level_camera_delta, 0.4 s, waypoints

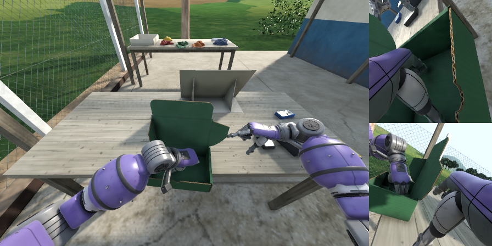R 221 402 306, -60 80 0, -77 -58 29, 72, tips 15 -12 123, 15 106 124, 6 44 74, -10 41 66. L 5 491 257, -10 97 24, -93 -1 -38, 72, tips 15 13 123, 15 -106 124, 6 -43 75, -10 -40 66. Base. Head 0 43. Camera 1291, 0 68 73, 100 0 0

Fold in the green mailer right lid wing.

R477505476505504498499t500500500i501500500r500500500 L500513500500500500501t500500500i500500500m500500500r500500499 B500500500
